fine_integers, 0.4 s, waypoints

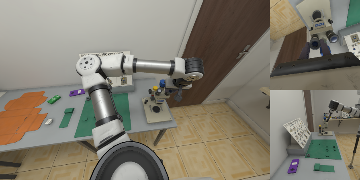R 588 -265 298, 41 -9 -91, 20 98 0, 35. Base. Camera 250 -11 678, 69 -9 -72, -13 -99 0
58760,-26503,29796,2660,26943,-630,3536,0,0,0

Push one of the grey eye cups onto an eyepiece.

58859,-26516,29396,2660,26943,-630,5036,2,-10,-4
